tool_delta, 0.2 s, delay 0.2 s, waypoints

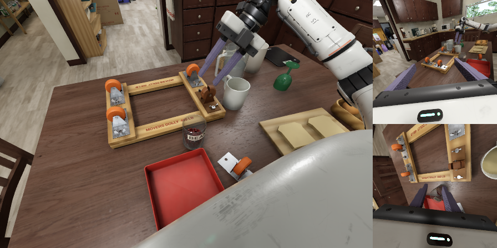R 74 290 438, -53 84 -15, 85 53 -4, 48. L -477 192 78, 53 17 83, 84 1 -54, 128. Base. Head -29 50. Camera 500, 0 77 64, 100 0 0

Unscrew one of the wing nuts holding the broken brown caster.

R510525507470518557482 L500500499 B500500500
